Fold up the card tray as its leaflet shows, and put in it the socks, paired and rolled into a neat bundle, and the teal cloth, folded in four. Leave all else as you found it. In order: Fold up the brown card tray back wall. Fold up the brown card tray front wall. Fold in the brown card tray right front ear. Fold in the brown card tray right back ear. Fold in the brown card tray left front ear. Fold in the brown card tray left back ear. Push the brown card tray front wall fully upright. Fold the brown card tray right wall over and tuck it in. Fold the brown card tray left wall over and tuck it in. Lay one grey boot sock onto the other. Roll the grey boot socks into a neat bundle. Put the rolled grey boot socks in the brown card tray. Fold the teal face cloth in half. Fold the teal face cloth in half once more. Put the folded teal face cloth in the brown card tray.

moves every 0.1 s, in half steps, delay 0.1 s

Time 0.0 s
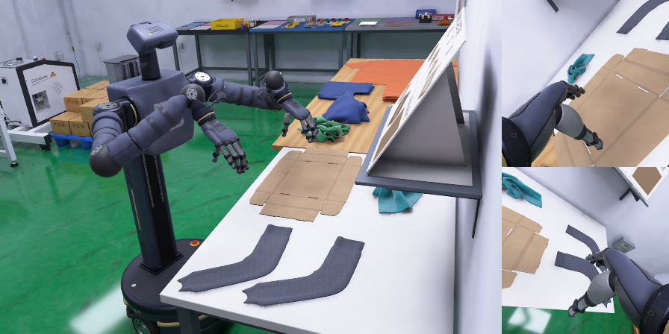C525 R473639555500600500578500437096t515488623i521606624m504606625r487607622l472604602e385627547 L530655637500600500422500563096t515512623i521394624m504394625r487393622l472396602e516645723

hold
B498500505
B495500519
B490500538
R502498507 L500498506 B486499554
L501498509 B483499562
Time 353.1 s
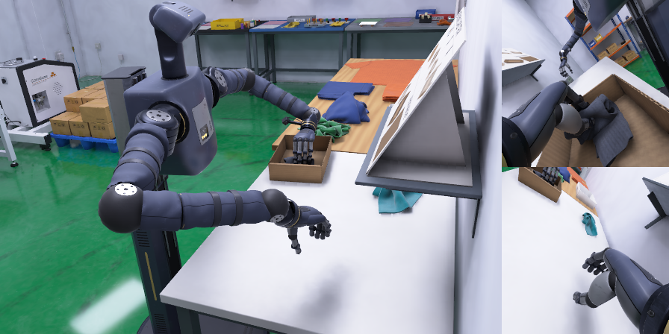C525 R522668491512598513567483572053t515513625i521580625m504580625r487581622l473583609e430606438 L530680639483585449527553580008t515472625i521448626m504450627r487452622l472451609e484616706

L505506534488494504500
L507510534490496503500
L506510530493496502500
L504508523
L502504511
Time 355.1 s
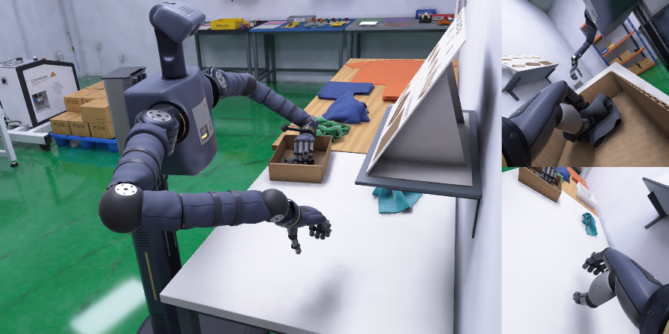C525 R522668491512598513567483572053t515513625i521580625m504580625r487581622l473583609e430606438 L531684644483577438521564574008t515472625i521448626m504450627r487452622l472451609e485620704

L497500490
hold
L499500497
hold
hold
L501500503i499508497
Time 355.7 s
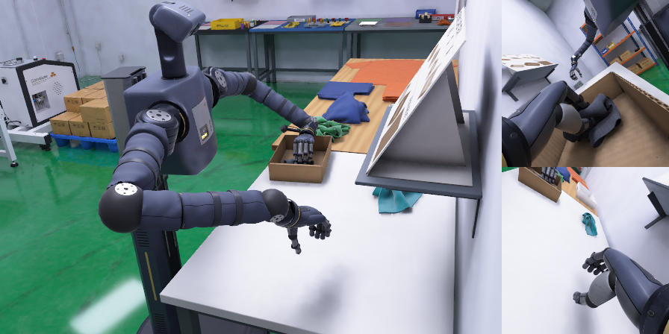C525 R522668491512598513567483572053t515513625i521580625m504580625r487581622l473583609e430606438 L530684642483577438521564574008t515472625i521448626m504450627r487452622l472451609e485619704

Lt501488497i499502499m500501498r500496500l499495501
L501498503t500497499i500489501m500488500r500490500l499488501
L500498504t500503499i500485499m500483498r500481500l500482500
L502498505t500505499i500484499m501485498r500486500
L502500505t500506500i500489498m501491499r500492499l501490499
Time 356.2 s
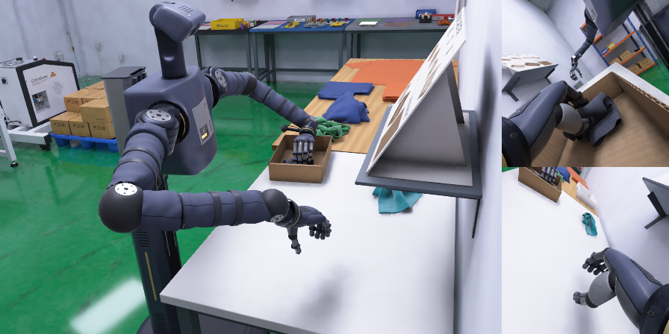C525 R522668491512598513567483572053t515513625i521580625m504580625r487581622l473583609e430606438 L531684643483577438521564574022t515472624i521436626m504436626r487438622l471436610e485619704

Lt500503500i500497499m500497500r500495499l501494499
L500500504t500501500i500501500
L500498504
L500498504t500499500
hold
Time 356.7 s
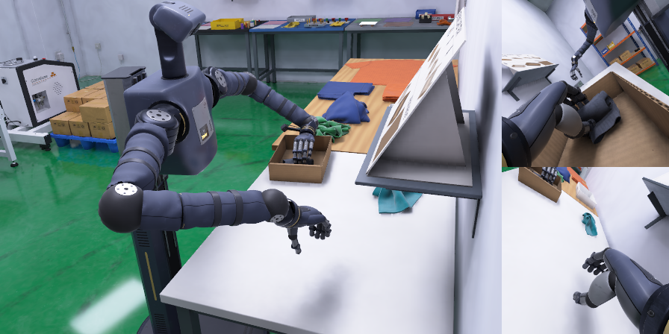C525 R522668491512598513567483572053t515513625i521580625m504580625r487581622l473583609e430606438 L531684644483577438521564574031t515476624i521430625m504430625r487430621l472428609e486619704

hold
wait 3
L503496510503500499500
L507492522504500500500
L509484533507498498500
L511476540510496497500
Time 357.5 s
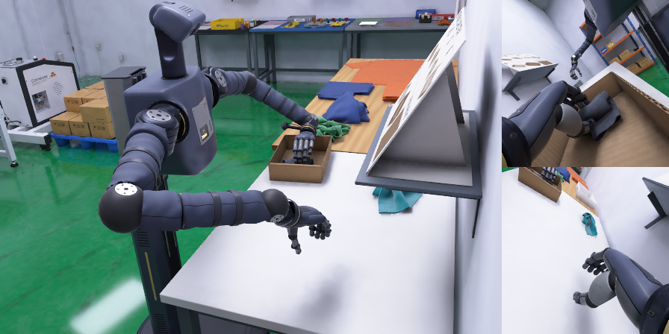C525 R522668491512598513567483572053t515513625i521580625m504580625r487581622l473583609e430606438 L532683648483578440521563575030t515475624i521430626m504430625r487430621l472428609e485617705

L509466533514494497500
L508460520514490497500
L508452507514488497500
L511448500511486498500
L512448496509482499500
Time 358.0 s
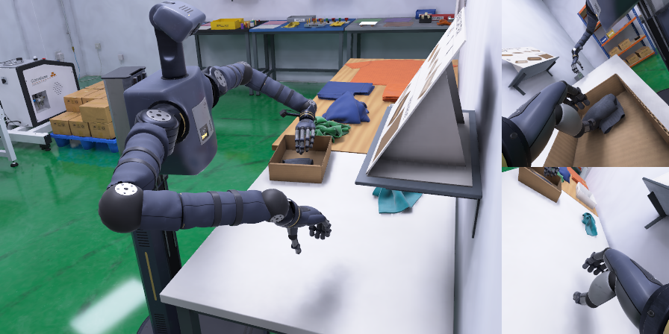C525 R522668491512598513567483572053t515513625i521580625m504580625r487581622l473583609e430606438 L535674654490585448517553583030t515475624i521430626m504430625r487430621l472428609e481608708

L514452492506480500500
L518454492504480500500
L521456490503482499500
L519464490503486499500
L514476490503488499500
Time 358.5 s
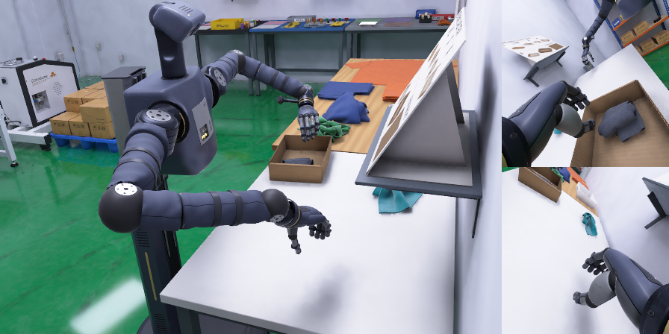C525 R522668491512598513567483572053t515513625i521580625m504580625r487581622l473583609e430606438 L540660652499588453501547588030t515475624i521430626m504430625r487430621l472428609e475596710

L508488495
hold
hold
hold
R512498515500504500500t500504500i500498500m500499500r500496500l500496500 L500500500
R525494530499510502500t501516498i500492499m500496499
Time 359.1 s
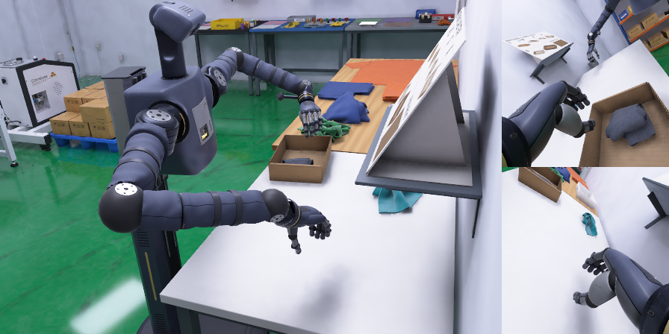C525 R522668491512598513567483572053t515513625i521580625m504580625r487581622l473583609e430606438 L541658651501588453498547588030t515475624i521430626m504430625r487430621l472428609e475595710

R542492549499516502500t500505500i500498500m500499500
R554492562497520501500t501516497i500491499m500494499
R557492570497522501500t499494500i500501500m500499500
R557492570499522502500
R558494568499522502500i500504501
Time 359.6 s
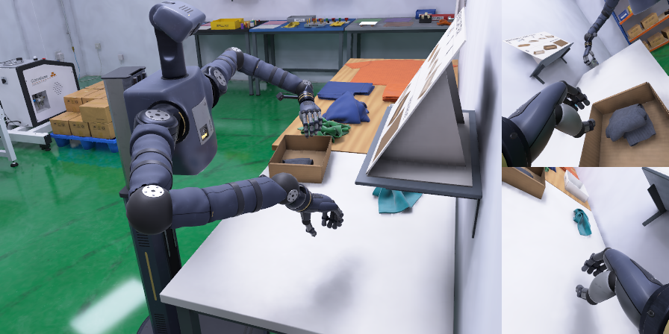C525 R535666506512599509578485561036t515524623i521574625m504575625r487577622l473579609e450610441 L541658651501588453498547588030t515475624i521430626m504430625r487430621l472428609e475595710

R558496568497524501500
R557496570497524501500
R557498570499524502500e588522545
R556500567499522502500e586518551
R556502567499522502500e583518558
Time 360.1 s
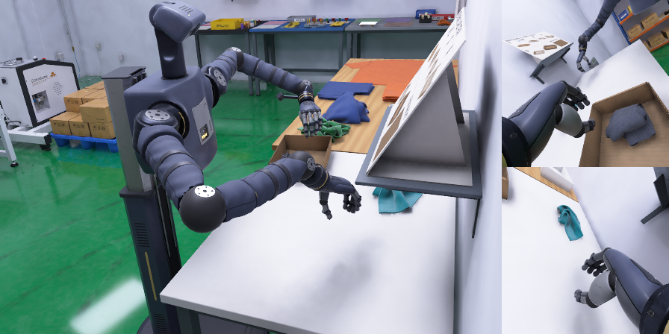C525 R549665523511599506589488545044t514517624i521576626m504576625r487577622l473579609e469615449 L541658651501588453498547588030t515475624i521430626m504430625r487430621l472428609e475595710

R556504567499524502500e580518566
R555506569499524502500
R555510569497524501500
R557512570497524503500
R558512568499524504500
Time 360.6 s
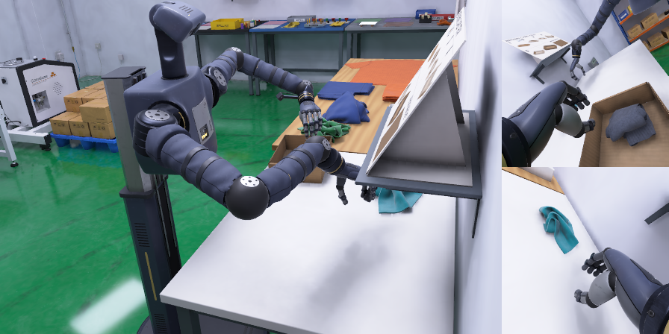C525 R564667541509600503596490525044t514517624i521576626m504576625r487577622l473579609e490620467 L541658651501588453498547588030t515475624i521430626m504430625r487430621l472428609e475595710

R555512565499522502500
R542512554500518500500e540504572
R530510539500512500500
R517504519500506500500
hold
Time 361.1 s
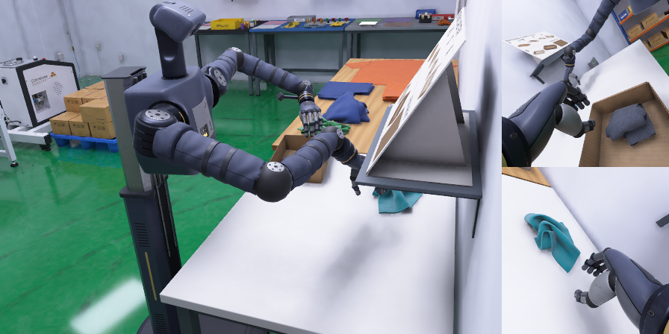C525 R577670557507600501600493507044t514517624i521576626m504576625r487577622l473579609e503622487 L541658651501588453498547588030t515475624i521430626m504430625r487430621l472428609e475595710

hold
hold
hold
L502500501
L510498495497496497500
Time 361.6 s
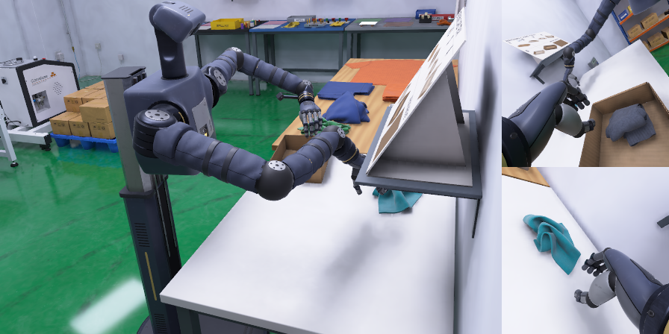C525 R578670557507600501600493506044t514517624i521576626m504576625r487577622l473579609e503622488 L541658651501588453498547588030t515475624i521430626m504430625r487430621l472428609e475595710

L526496488494492493500
L546496480491486488500
L567494474489480483500
L584492469486474480500
L599488468483468477500
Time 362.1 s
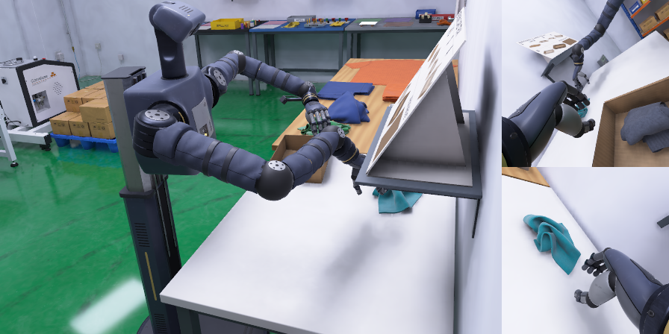C525 R578670557507600501600493506044t514517624i521576626m504576625r487577622l473579609e503622488 L554657646516584448493554584030t515475624i521430626m504430625r487430621l472428609e478601709

L614482467483462477500
R500500500 L624478469482456479500e540544483
L630478471482452480500
L633480474485448484500
L630488477486446491500e553546466
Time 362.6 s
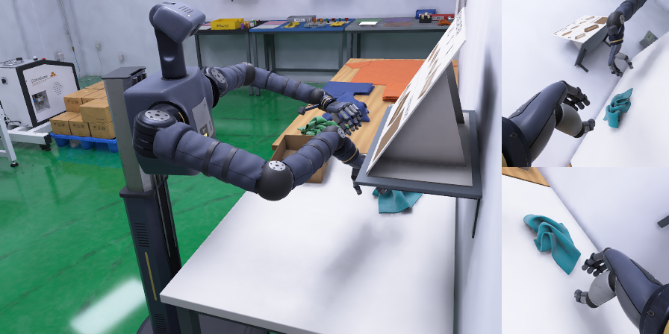C525 R578670557507600500600493506044t514517624i521576626m504576625r487577622l473579609e503622488 L583652638547570447477568570030t515475624i521430626m504430625r487430621l472428609e487611706

L625492480488446498500e558544459
L615500476492448505500e562540453
L601512469494452515500
L584520463496458522500
L566526454500464528500e559532438
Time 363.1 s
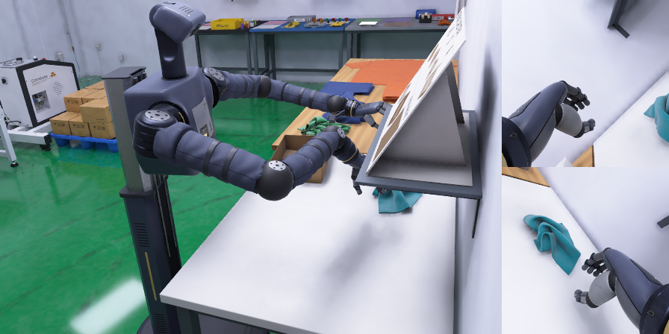C525 R578670557507600500600493506044t514517624i521576626m504576625r487577622l473579609e503622488 L616651632566568468448572546030t515475624i521430626m504430625r487430621l472428609e503622694

L549530443503470531500e558526434
L531534433506478536500e555518433
L515532429508486537500e550512433
L500528425508492537500e544506437
L488522428508496535500e538500444
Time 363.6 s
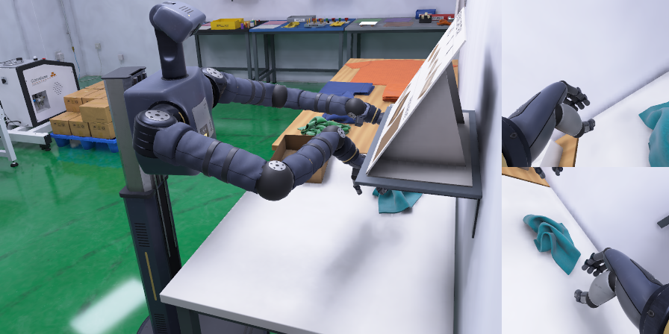C525 R578670557507600500600493506044t514517624i521576626m504576625r487577622l473579609e503622488 L627661615545588485418548532030t515475624i521430626m504430625r487430621l472428609e520628674

L482516434510500531500e534496448
L477512440509504527500e527494457
L476508449508506524500e523494461
L481504459506506519500
L485502471504504512500
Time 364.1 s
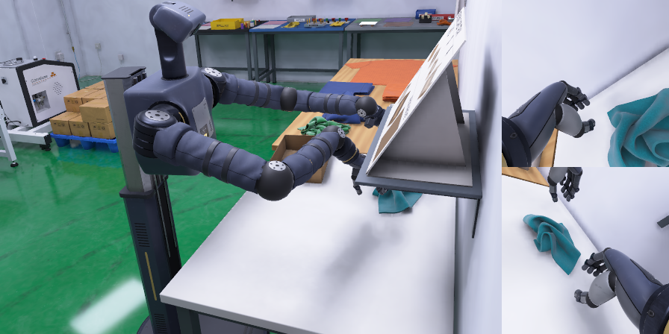C525 R578670557507600501600493506044t514517624i521576626m504576625r487577622l473579609e503622488 L621665601522597492410524536030t515475624i521430626m504430625r487430621l472428609e526627664

L490500486502502507500
hold
hold
Rt501501501i500499500r500499500l500499500 Lt500501500i500499500m500499500r500499500l500499500
R504500501t501503500i500497499 L503500497503504499500t500506500i500494500m500494500r500494500l500494500
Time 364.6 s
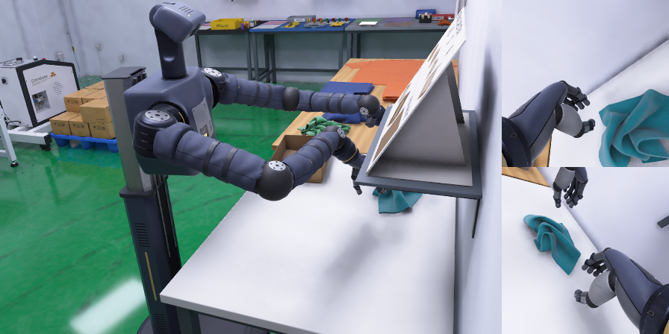C525 R578670557507600501600493506044t515517624i521576626m504576625r487577622l473579609e503622488 L619666597516599493409517538030t515475624i521430626m504430625r487430621l472428609e527626661

R509502503500496500500t501508499i500495499m500499500 L508500496505510498500
R515502506500492500500t500501500i501500500 L511500493506516496500
R519504507500490500500t500498500i500502500 L513502494508518495500
R520506509499490502500 L512504491509520493500
R518506509499490502500 L512504491509522493500
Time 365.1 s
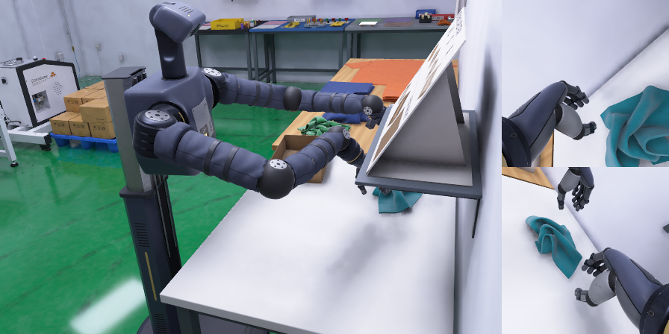C525 R581671558507600501599493512041t515520624i521575625m504575625r488576622l473578609e504622490 L622666596519598497415518550041t515481624i521425626m504425625r487424621l472422609e529625659

R518508509500490500500 L511504493508522495500
R517510506500492500500 L509506493508520495500
R516512508499492502500 L509508493508520495500
R516512508499490502500 L508508495508522495500
R517512506500490500500 L507508494511522493500
